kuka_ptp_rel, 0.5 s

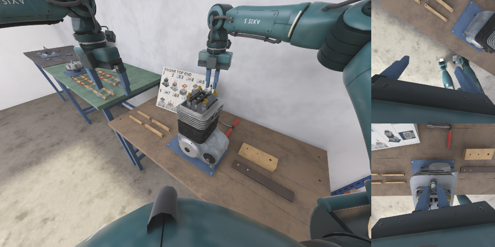R joints 117 22 -114 61 -62 91 66, 572 -174 353, -1 0 -100, -53 -85 1, 18. L joints 125 29 -115 76 -60 91 13, 525 183 386, 0 0 -100, -46 -89 0, 110. Torso joints 348. Base. Head -7 43. Camera 112 -10 582, 73 -9 -68, -13 -99 0

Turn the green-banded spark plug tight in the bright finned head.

R: PTP_REL {A1 -2.69, A2 1.28, A3 6.01, A4 0.65, A5 -4.79, A6 2.34, A7 -62.83}
L: PTP_REL {A1 0.02, A2 -0.03, A3 0.02, A4 -0.11, A5 0.03, A6 0.08, A7 -0.07}
